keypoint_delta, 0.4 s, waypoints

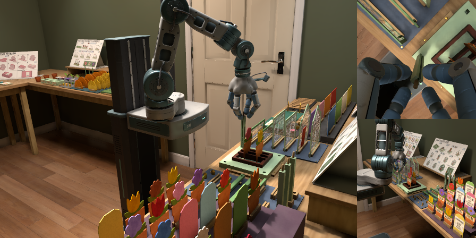R 248 386 1167, 6 99 8, -60 11 -79, 30, tips 0 -25 157, 25 0 157, 0 24 158, -25 0 158. Base. Camera 552, -1 32 95, 100 4 0

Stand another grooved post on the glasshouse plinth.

R506429468485502481513497519t500507497i489500496m500486495r512500495 B500500500
